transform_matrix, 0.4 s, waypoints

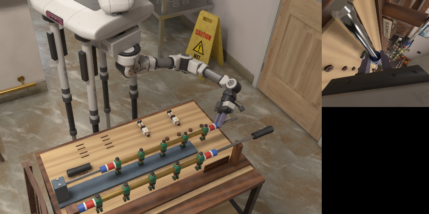R 764 98 119, 23 -84 -50, 67 -24 71, 28. Base. Camera 1338 -1047 1371, -47 57 -68, 75 66 4
matrix: 0.712 0.665 0.226 0.764 0.493 -0.244 -0.835 0.098 -0.501 0.706 -0.501 0.119; gripper: 0.028
base: 0.000 0.000 0.000

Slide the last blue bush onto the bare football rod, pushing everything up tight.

matrix: 0.721 0.656 0.222 0.734 0.487 -0.253 -0.836 0.016 -0.492 0.711 -0.502 0.119; gripper: 0.000
